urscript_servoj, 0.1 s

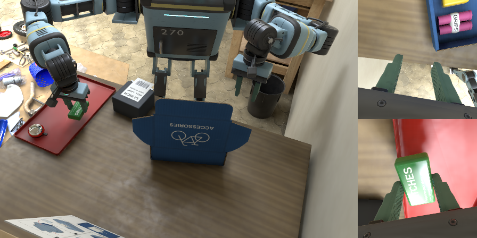R joints 126 60 -101 96 -79 93 -135, 489 -371 71, -17 3 -99, -17 -98 0, 44. L joints 123 41 -75 102 92 -104 34, 520 198 203, 14 -1 -99, -45 -89 -5, 44. Torso joints 401. Base. Camera 1291 -36 906, -68 2 -73, -2 100 5
servoj([2.2011, 1.0505, -1.7703, 1.6668, -1.3848, 1.6220, -2.3614]) # right
rq_move(152) # right
servoj([2.1546, 0.7080, -1.3017, 1.7771, 1.6058, -1.8118, 0.5964]) # left
rq_move(152) # left
set_torso([0.401])
set_base([0.000, 0.000, 0.0000])

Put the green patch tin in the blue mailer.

servoj([2.2517, 1.0055, -1.7229, 1.6636, -1.3215, 1.6812, -2.1592]) # right
rq_move(170) # right
servoj([2.1532, 0.7079, -1.3025, 1.7753, 1.6048, -1.8106, 0.5945]) # left
set_base([0.000, 0.000, 0.0001])
